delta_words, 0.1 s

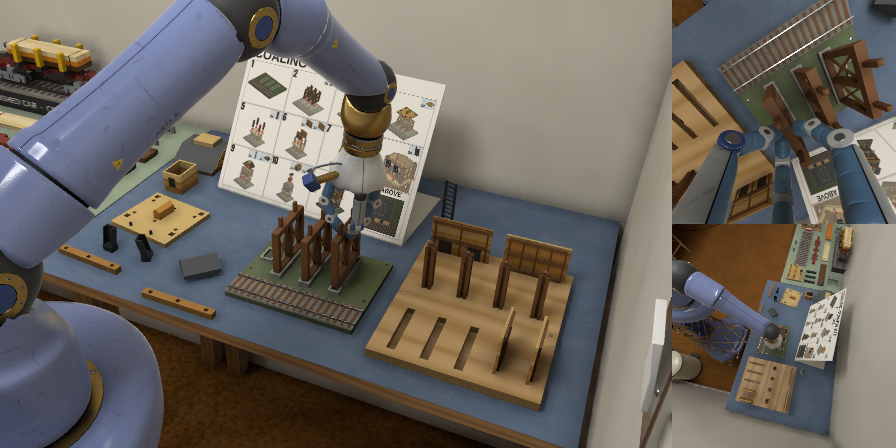R 32 632 927, -8 100 4, -11 -5 99, 9, tips 0 -11 145, 16 9 147, -7 2 145. Base. Camera 733, 1 56 83, 100 -1 0

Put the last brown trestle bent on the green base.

R down 3 close 9t500503499i492496496m506499497 B500500500
